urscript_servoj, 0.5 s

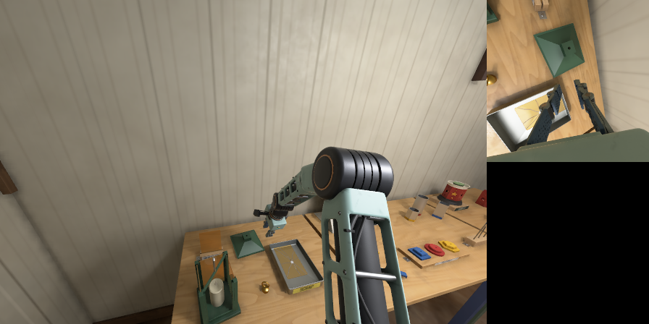R joints 13 36 14 104 -4 16 -101, 637 15 167, 42 10 -90, 88 19 43, 33. Torso joints 430. Base. Camera 13 135 784, 93 0 -37, 0 -100 0
servoj([0.2182, 0.6226, 0.2453, 1.8156, -0.0727, 0.2859, -1.7704])
rq_move(194)
set_torso([0.430])
set_base([0.000, 0.000, 0.0000])

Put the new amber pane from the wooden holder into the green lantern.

servoj([-0.1556, 0.6684, 0.1301, 1.4874, -0.1219, 0.7906, -1.4607])
